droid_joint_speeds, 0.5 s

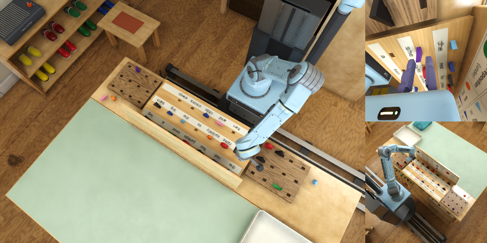R joints -56 36 -51 113 21 58 59, 489 146 77, -1 -1 -100, 100 1 -1, 22. Torso joints 391. Base. Camera 863 173 1342, -27 -26 -93, -57 82 -6

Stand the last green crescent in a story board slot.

[-0.27, 0.25, 0.07, -0.49, -0.04, 0.31, 0.45, 0.69, 0.000, 0.000, 0.000, 0.000]
